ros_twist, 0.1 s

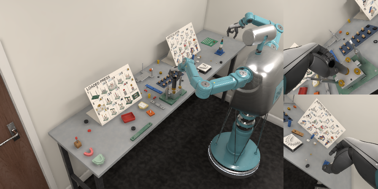R 429 -350 297, 1 -1 -100, 100 0 1, 25, tips 15 19 124, 15 74 126, 7 43 74. L 518 347 178, 0 0 -100, -100 -1 0, 26, tips 15 -26 124, 25 -67 126, 7 -68 125. Base. Camera -380 1729 1388, 51 -57 -64, -74 -67 0

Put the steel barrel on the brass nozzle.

right_twist: {linear: {x: 0.000, y: 0.000, z: 0.000}, angular: {x: 0.00, y: 0.00, z: 0.00}}
right_gripper: {position: 0.024}
right_thumb: {thumb_x: 0.000, thumb_y: 0.000, thumb_z: 0.000}
right_index: {index_x: 0.000, index_y: 0.000, index_z: 0.000}
right_middle: {middle_x: 0.000, middle_y: 0.000, middle_z: 0.000}
left_twist: {linear: {x: -0.002, y: 0.004, z: -0.009}, angular: {x: -0.03, y: -0.03, z: 0.00}}
left_gripper: {position: 0.011}
left_thumb: {thumb_x: 0.000, thumb_y: 0.000, thumb_z: 0.000}
left_index: {index_x: 0.000, index_y: 0.000, index_z: 0.000}
left_middle: {middle_x: 0.000, middle_y: 0.000, middle_z: 0.000}
cmd_vel: {linear: {x: 0.000, y: 0.000}, angular: {z: 0.00}}
